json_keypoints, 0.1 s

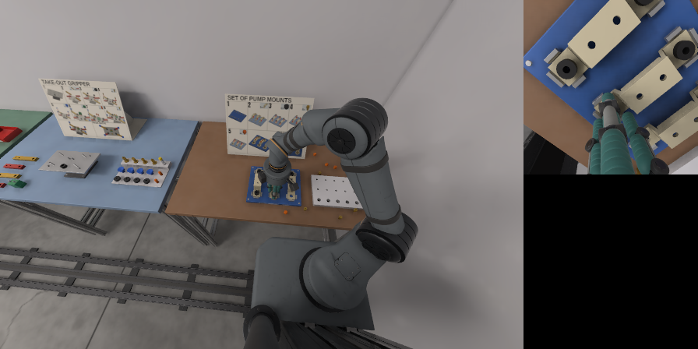R 387 152 895, 1 0 -100, 100 0 1, 29. Base. Head 5 56. Camera 11 175 1587, 56 5 -83, 9 -100 0
{"arm": {"points": [385.9, 151.3, 1014.7, 362.2, 151.7, 894.6, 410.9, 151.6, 894.9]}, "base": [0.0, 0.0, 0.000], "head": [0.086, 0.977]}

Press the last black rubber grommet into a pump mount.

{"arm": {"points": [388.2, 147.0, 1053.0, 364.5, 147.3, 932.9, 413.3, 147.3, 933.2]}, "base": [0.0, -0.1, 0.000]}
